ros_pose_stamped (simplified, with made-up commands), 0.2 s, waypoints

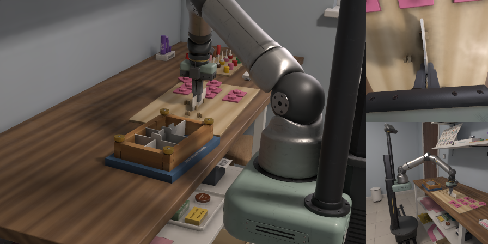R 457 -496 42, 0 0 -100, -100 -3 0, 2. Base. Camera -169 1185 639, 35 -87 -36, -92 -38 4
pose: {position: {x: 0.4575, y: -0.4964, z: 0.0418}, orientation: {x: 0.717, y: -0.697, z: 0.000, w: 0.000}}
gripper: {position: 0.0023}
base: {forward: 0.0000, left: 0.0000, turn_left: 0.000}

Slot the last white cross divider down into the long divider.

pose: {position: {x: 0.4575, y: -0.4964, z: 0.0484}, orientation: {x: 0.718, y: -0.697, z: 0.000, w: 0.000}}
gripper: {position: 0.0003}
base: {forward: 0.0000, left: -0.0001, turn_left: 0.000}
